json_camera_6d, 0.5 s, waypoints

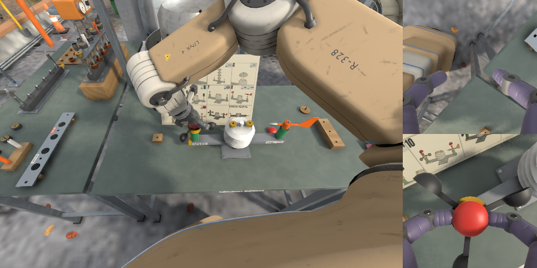R -25 -35 584, 21 22 95, 88 38 -28, 29, tips 0 -23 129, 0 23 129. L -491 155 313, 0 59 81, -67 -60 44, 56, tips 0 37 146, 0 -36 146. Base. Camera 599, 0 -59 -81
{"right": {"position": [-0.025, -0.035, 0.584], "rotation": [0.422, -0.900, 0.108, 0.881, 0.379, -0.284], "gripper": 0.029, "thumb": [0.000, -0.023, 0.129], "index": [0.000, 0.023, 0.129]}, "left": {"position": [-0.491, 0.155, 0.313], "rotation": [-0.744, 0.539, -0.394, -0.668, -0.602, 0.437], "gripper": 0.056, "thumb": [0.000, 0.037, 0.146], "index": [0.000, -0.036, 0.146]}, "base": [0.000, 0.000, 0.000]}

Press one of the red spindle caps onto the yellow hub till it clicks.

{"right": {"position": [-0.025, -0.035, 0.584], "rotation": [0.422, -0.900, 0.107, 0.881, 0.379, -0.284], "gripper": 0.038, "thumb": [0.000, -0.027, 0.128], "index": [0.000, 0.027, 0.128]}, "left": {"position": [-0.491, 0.155, 0.313], "rotation": [-0.744, 0.539, -0.394, -0.668, -0.602, 0.437], "gripper": 0.057, "thumb": [0.000, 0.037, 0.146], "index": [0.000, -0.036, 0.146]}, "base": [0.000, 0.000, 0.001]}
